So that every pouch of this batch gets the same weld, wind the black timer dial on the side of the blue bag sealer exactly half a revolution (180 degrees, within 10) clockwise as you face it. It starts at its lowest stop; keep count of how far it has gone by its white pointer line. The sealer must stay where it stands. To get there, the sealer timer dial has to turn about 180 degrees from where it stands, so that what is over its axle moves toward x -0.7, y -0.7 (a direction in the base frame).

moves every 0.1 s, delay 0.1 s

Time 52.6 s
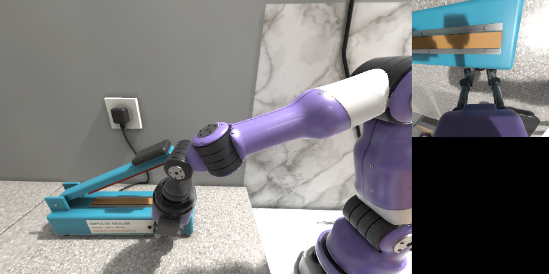C524 R482576299473595517596527501022

R500500500500500516500
R500500500500500516500
R500500500500500516500
R500500500499499515500
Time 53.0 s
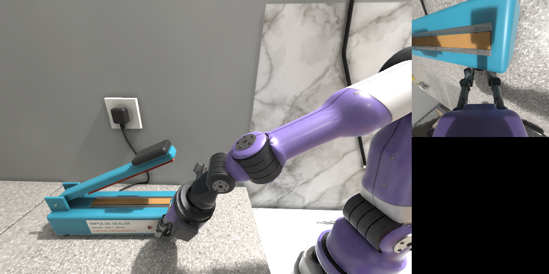C524 R482576299449585517586551500022

R500500500499499515500
R500500500500500515500
R500500500500499514500
R500500500499499513500
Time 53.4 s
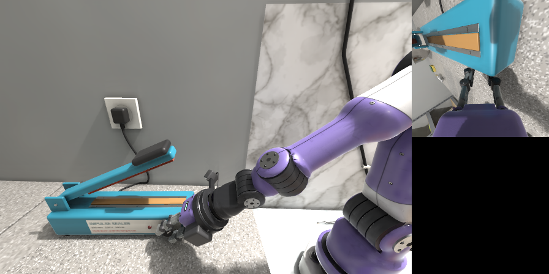C524 R483576299430570516571571500022

R500500500499499513500
R500500500499499513500
R500500500500499511500
R500500500500500508511
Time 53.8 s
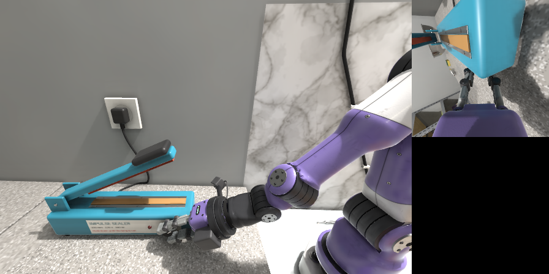C524 R483576299417554514555584500022

R499500500500500504500
hold
hold
hold
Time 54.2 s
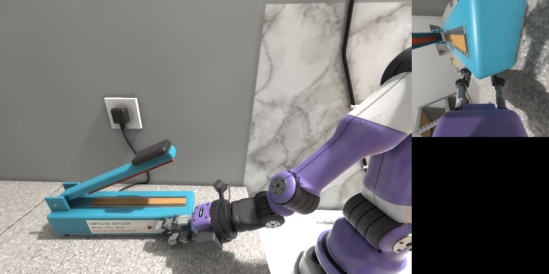C524 R483576299414549514550587500033

hold
R502498495499499499500
R504494490499498498506
R506488488499497496500
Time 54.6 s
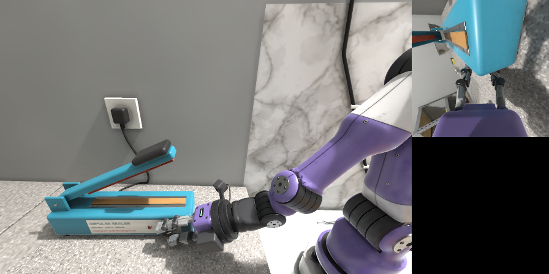C524 R483576297415550512551586500033

R507482489498497495540
R508475492498497494500
R508469495498498493535
R508467497499499495500
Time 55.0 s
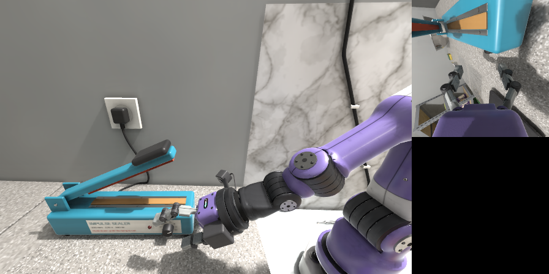C524 R487566293419558508558582500079

R508468498500499497500
R506473499500500498500
R504479500
R502488501500500499500
